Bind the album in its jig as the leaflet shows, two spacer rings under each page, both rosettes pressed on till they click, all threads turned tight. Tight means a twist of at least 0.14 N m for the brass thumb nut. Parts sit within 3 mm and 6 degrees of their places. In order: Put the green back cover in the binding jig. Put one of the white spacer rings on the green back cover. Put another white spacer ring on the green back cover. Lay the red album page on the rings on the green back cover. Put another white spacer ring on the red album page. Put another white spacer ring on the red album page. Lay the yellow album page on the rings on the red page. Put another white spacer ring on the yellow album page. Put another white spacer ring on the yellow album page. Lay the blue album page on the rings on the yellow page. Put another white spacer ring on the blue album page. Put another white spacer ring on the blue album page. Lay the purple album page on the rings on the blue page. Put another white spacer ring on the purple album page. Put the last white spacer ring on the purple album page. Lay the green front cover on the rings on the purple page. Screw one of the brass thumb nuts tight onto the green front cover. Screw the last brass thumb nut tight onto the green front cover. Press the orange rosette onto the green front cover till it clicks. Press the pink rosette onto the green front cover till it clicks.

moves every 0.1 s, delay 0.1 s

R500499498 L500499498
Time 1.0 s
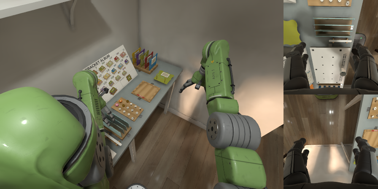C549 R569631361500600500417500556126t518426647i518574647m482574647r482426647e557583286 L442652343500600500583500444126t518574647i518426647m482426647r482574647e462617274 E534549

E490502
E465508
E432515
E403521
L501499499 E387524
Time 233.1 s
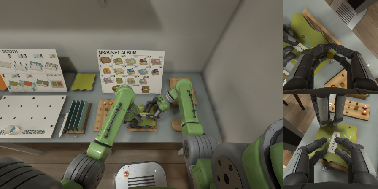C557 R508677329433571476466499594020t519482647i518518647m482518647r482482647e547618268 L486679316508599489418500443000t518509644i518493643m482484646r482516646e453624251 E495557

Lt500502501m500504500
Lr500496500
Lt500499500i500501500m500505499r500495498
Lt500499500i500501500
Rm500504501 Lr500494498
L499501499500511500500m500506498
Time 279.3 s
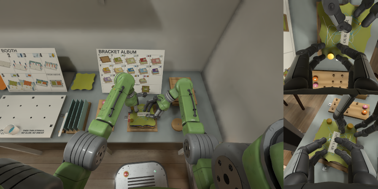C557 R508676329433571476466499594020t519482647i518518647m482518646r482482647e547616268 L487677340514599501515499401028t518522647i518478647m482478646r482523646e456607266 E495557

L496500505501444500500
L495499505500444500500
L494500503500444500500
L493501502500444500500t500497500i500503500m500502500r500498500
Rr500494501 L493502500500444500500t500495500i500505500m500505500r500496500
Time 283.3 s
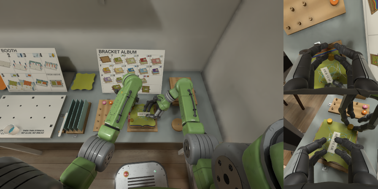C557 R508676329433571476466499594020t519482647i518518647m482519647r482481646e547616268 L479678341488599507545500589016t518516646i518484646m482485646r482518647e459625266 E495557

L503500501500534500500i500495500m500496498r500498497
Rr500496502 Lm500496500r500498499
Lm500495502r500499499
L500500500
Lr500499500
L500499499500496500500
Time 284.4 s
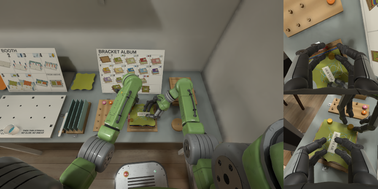C557 R508676329433571477466499594020t519482647i518518647m482519647r482481647e547616268 L479677340487599503521500598028t518522646i518478646m482478646r482521646e459623267 E495557

Rm500501500 L501500493500443500500r500501500
L503499493500444500500
Rr500497502 L504499493500444500500
L505500495500444500500
Rm500499500 L506500496500444500500
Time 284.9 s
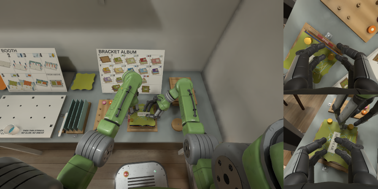C557 R508676329433571477466499594020t519482647i518518647m482519647r482482647e547616268 L480677336490599491432499574028t518522646i518478646m482478646r482522647e459616269 E495557

Rm500499500 L506499497499444500500
L507500498499443500500
L507500501500443500500
L507500502500444500500
Rm500499500 L506499503500444500500e496498494
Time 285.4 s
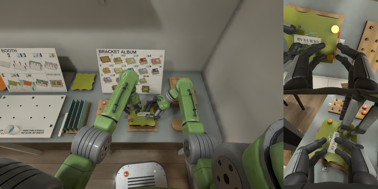C557 R508676329433571476466499594020t519482647i518518647m482519647r482482647e547616268 L484677335503599486403499476028t518522646i518478646m482478646r482522647e458610271 E495557

L505499504501444500500
L504500505501444500500
Rm500498500 L503500506500444499500
L502500507500444499500
L500500507500444500500
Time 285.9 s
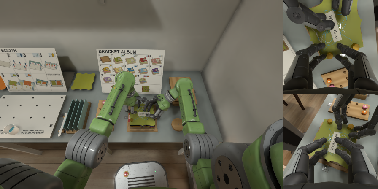C557 R508675329433571476466499594020t519482647i518518647m482519647r482482647e547616268 L487677338513599496473499404028t518522646i518478646m482478646r482522647e456608267 E495557

Rm500498499r500497501 L499499506500444500500
L498500506500444500500
L496501505501444501500
L495501504501444501500t500498500i500502500m500502500r500497500
L494501503500444500500t500495500i500505500m500505500r500495500
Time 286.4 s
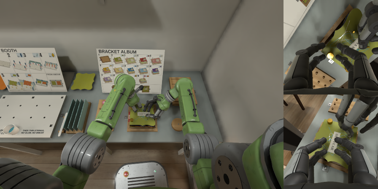C557 R508675329433571476466499594020t519482647i518518647m482517646r482482646e547616268 L486677342510599509571499429028t518522646i518478646m482478646r482522647e456605263 E495557

L494501502500447500500r500495500
L496500501501467500500t500495500i500505500m500505500r500495500
Rr500497502 L499500500501488500500t500499500i500501500m500501500r500499500
Rm500500501 Lt500494497i500509496m500509496r500490496
Lt500486494i500520491m500521491r500478490
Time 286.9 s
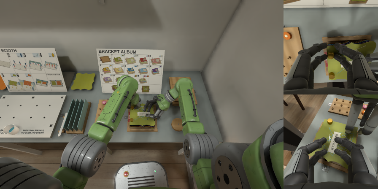C557 R508675329433571476466499594020t519482647i518518647m482517646r482482646e547616268 L483677343502599514600499493017t518516646i518483646m482483647r482518647e456606262 E495557

L500500500500505500500t500480490i500529485m500530484r500468483
Rm500501500 L503500501500525500500t500485492m500531483r500468482
L506499501500547500500t500491495i500513493m500525487r500473486
L507499500500558500500t500498499i500503499m500516493r500483493
Rm500501500r500496502 L507499499500556499500t500506502i500493503m500506498r500493498
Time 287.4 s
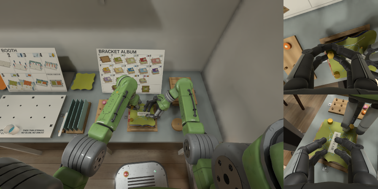C557 R508675329433571477466499594020t519482647i518518647m482518647r482483646e547616268 L485678343506599512591500459000t518507642i518497641m482486645r482514645e456607263 E495557

L506499499500535499500t500509503i500488504m500501500r500498500
L503499500500513500500
Rr500496502 L502500500500503500500t500497499i500503499m500512496r500487496
Lt500486494i500519491m500525489r500475488
Rr500495502 Lt500478488i500531482m500536479r500464478
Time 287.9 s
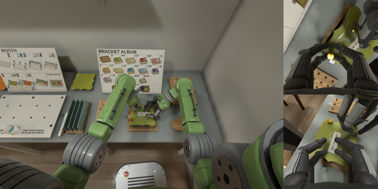C557 R508675329433571476466500594020t519482647i518518647m482518646r482482646e547616268 L486678342511599507558500418011t518515645i518487644m482484646r482516646e456608264 E495557

L501500500500501499500t500484491i500522486m500535479r500466479
Rm500501501 L503499499500518499500t500491495i500513493m500528485r500472485
L505499497501542499500t500498499i500504498m500519492r500481492
Rm500502501 L505499494501556499500t500505502i500494503m500509497r500491497
L503499493500558500500t500510503i500487505m500502500r500498500
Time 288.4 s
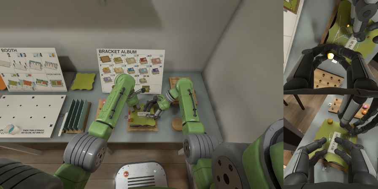C557 R508675329434571476466499594020t519482647i518518647m482517646r482482646e547616268 L487678341513599504531500405000t518508642i518497641m482485645r482515645e456608265 E495557

L502500495500542500500t500508502i500489504m500503499r500497499
L501500497499519500500t500495498i500505497m500517493r500484493
Lt500482492i500523487m500529485r500470485e500516500
Lt500478489i500530482m500536479r500463479
Rm500503501 Lt500486492i500520488r500465479e499511498
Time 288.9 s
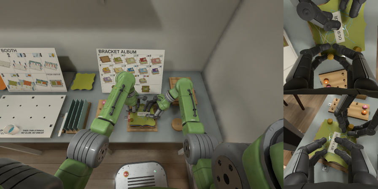C557 R508675329433571476466499594020t519482647i518518647m482517646r482482646e547616268 L487678338513599495472499404000t518508642i518496640m482484646r482515646e457611268 E495557

Lt500493497i500510495m500527487r500474487e499508498
Lt500500499i500500501m500518493r500483493
Lt500507502i500491504m500508497r500493497
Rm500504501 Lt500510503i500486505m500502499r500498499
Lt500508503i500489504m500503499
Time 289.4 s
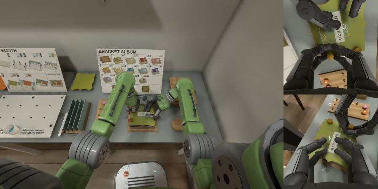C557 R508675329433571476466499594020t519482647i518518647m482517647r482482646e547616268 L487678338513599496473499404000t518510642i518495641m482484646r482515646e457613268 E495557

L500500499500501500500t500499500i500501500m500509497r500491497
L499500498500518500500t500486494i500519491m500524489r500477489
L498500495500541500500t500477489i500531482m500536480r500465480
L496500494500555500500t500481491m500536479r500464479
L495499494500558500500t500490495i500514492m500531483r500469483
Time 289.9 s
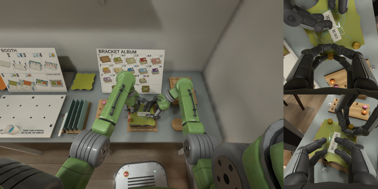C557 R508675329433571476466499594020t519482647i518518647m482518647r482482646e547616268 L487678337511599492446499416000t518508641i518497640m482485645r482515645e457613269 E495557

L496499496500542500500t500497498i500506497m500522490r500478490
L498500498500518500500t500504501i500496502m500513495r500487495
Lt500510503i500487505m500503499r500497499
Lt500509503i500487505m500502499r500498499
Lt500499500i500499500m500512496r500488496
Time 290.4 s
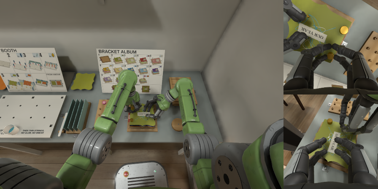C557 R508675328433571476466499594020t519482647i518518647m482518647r482482646e547616268 L485678336505599487408500461003t518512643i518492642m482484646r482515646e458614270 E495557

Lt500485494i500520490m500527488r500474488
Lt500477489i500531482m500537479r500464479
L499500498500516500500i500524486
L496500497500540500500t500490495i500515492m500531483r500469483
L494499498500554500500t500496498i500506497m500523489r500477489
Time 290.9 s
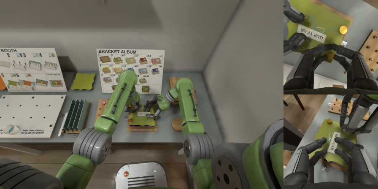C557 R508675328433571476466499594020t519482647i518518647m482518647r482482646e547616268 L485678336504599487405500470000t518507641i518497640m482485645r482515645e458615270 E495557

L493499499499558500500t500503501i500497502m500514495r500486495
L494500499499544500500t500510503i500488505m500503499r500496499
L497500499500521501500t500510503i500487505m500501500r500498500
Lt500502501i500497501m500509497r500491497
Lt500487494i500517491m500524489r500476488
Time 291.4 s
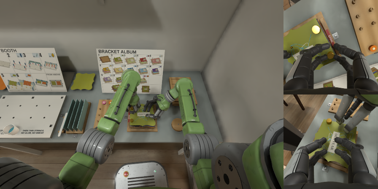C557 R508675328433571476466499594020t519482647i518518647m482519647r482482647e547616268 L481678336493599488412500547012t518516644i518488644m482484646r482516646e459618271 E495557

Lt500477488i500531481m500535479r500464478
Lt500482491i500524485m500533481r500466480
Rm500502501 L499500498t500496498i500507496m500521490r500479490
Lt500510504i500488505m500502499r500499499
Lt500517505i500478507m500492501r500508501
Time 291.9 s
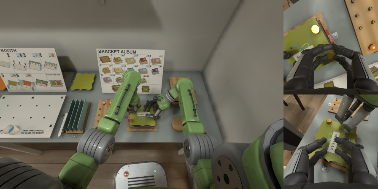C557 R508675328433571476466499594020t519482647i518518647m482519647r482481647e547616268 L481678336493599488412499547000t518508641i518497639m482486645r482514645e460618271 E495557

Li500479507m500491502r500509502
Li500488504m500491502r500508502
Rm500501500 Lt500502501i500496501m500495501r500504501
Lr500500499
Lt500499500r500499499
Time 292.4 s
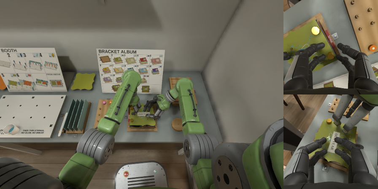C557 R508675329433571477466499594020t519482647i518518647m482519647r482482647e547616268 L481678336493599488412499547032t518524647i518476647m482477646r482523646e460618271 E495557

Rr500496503 Lm500497501r500499500
Rm500500501 Li500501500
L500497500
Rm500499500r500496502 L499489500t500499500
L494484502t500502500i500498500m500497500r500503500
L483488506m500499499
R501502497 L471494511499501500500
